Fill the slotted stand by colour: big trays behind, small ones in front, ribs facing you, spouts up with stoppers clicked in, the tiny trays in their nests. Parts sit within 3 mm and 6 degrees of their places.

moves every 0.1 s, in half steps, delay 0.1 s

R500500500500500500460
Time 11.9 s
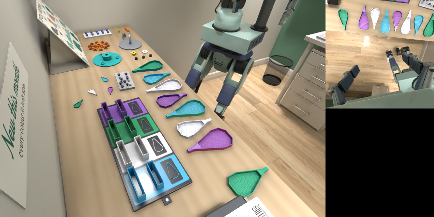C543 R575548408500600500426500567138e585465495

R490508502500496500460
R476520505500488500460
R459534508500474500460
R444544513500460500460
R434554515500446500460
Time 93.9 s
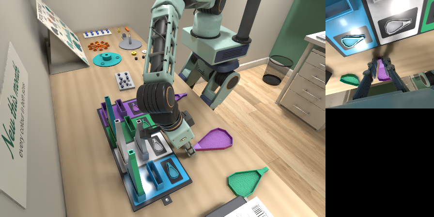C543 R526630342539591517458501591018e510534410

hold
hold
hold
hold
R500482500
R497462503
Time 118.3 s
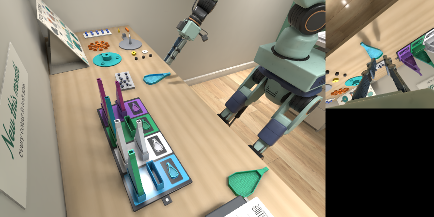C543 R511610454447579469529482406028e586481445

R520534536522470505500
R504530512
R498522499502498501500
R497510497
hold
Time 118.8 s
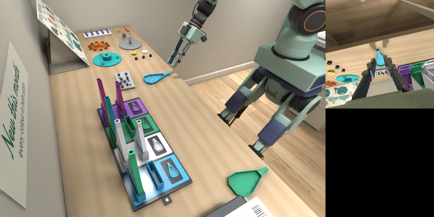C543 R515618462451582470552500414028e581486449

hold
hold
hold
R494518500
R488538497503500499500
R487544495
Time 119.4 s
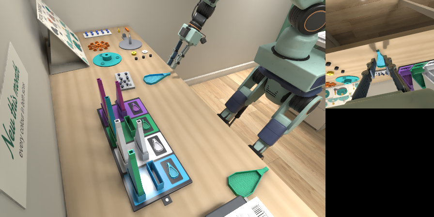C543 R515621462451582470551500414028e579487449

R490536494
R493528495
R494522498
R496514498
R498508499
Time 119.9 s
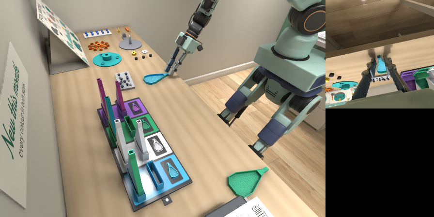C543 R512630461451582471552501414028e573494449

R498502499
hold
hold
R500500500500500500472
hold
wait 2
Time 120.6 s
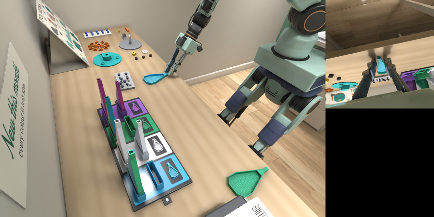C543 R512630460451582471552501414021e572494449

hold
hold
hold
hold
R500480500
R499456497497502501500
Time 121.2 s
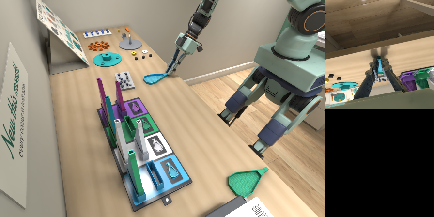C543 R512630460451582471551500414011e572494449

R499430487492512499500
R498414473485524494500
R496402457476534490500
R495400444470542490500
R495414424466548488500
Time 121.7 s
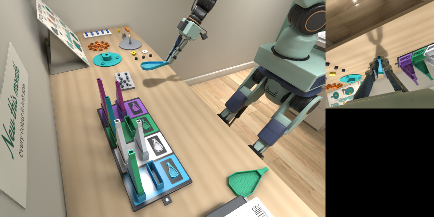C543 R511608453449581470532486406011e586481445

R492432406462550486500
R490450394458554487500
R490460394456556486500
R491468390452558485500
R491474390452558485500
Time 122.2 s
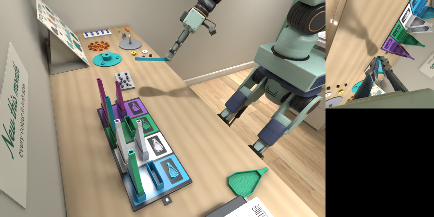C543 R510592427443576468482451415011e604471437

R490478388449560483500
R491480390449558483500
R491484390447556482500
R491486390447556482500
R491486390447556482500
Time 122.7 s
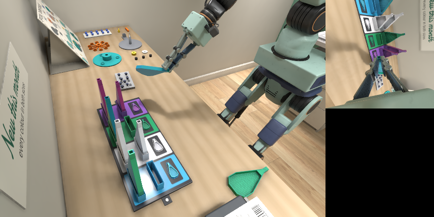C543 R508586396438570466436429470011e608470431

R490486390445554481500
R490488390445552481500
R490488390447550482500
R490486388447550482500
R491486386446548484500
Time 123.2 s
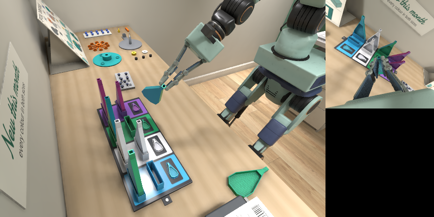C543 R506583365433565464426446539011e607473417

R491490386448544485500
R491490381450542484500
R490492379454536485500
R491496381460532488500
R492508404467526491500
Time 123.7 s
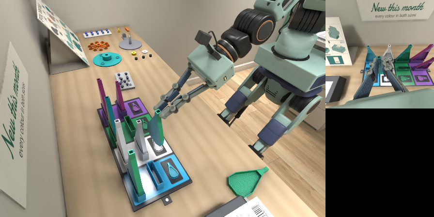C543 R503581333429559463445485582011e610481396

R496518427476518494500
R496526464488508497500
R498526490496502498500
R499514502
hold
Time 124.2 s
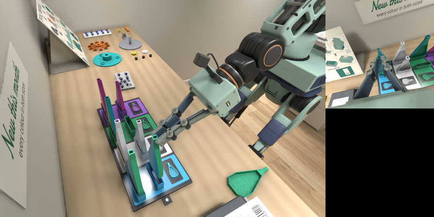C543 R503586319427557463454500589011e612491383

R499500502
hold
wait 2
R500506500497500501500
R502512501
R502516501499498502500
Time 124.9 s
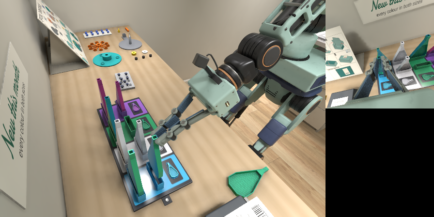C543 R503586320427557462454500589011e610491383

R501516498
R500518500
R500522500
R500526500
R500526500
